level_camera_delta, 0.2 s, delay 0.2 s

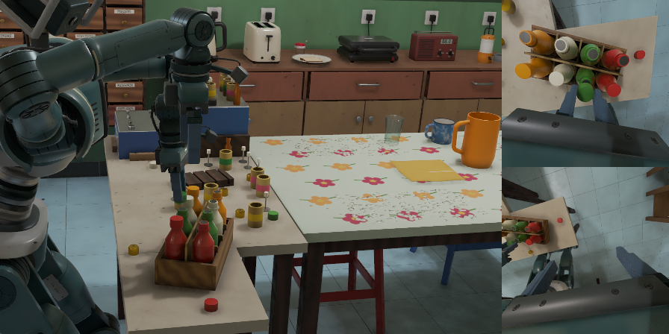R -89 410 1193, 0 100 0, 20 0 -98, 110. L -135 648 1537, 12 99 -2, -13 0 -99, 29. Base. Camera 838, 2 35 94, 100 -5 0

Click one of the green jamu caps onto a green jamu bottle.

R500500500 L506521499500500500471 B500500500
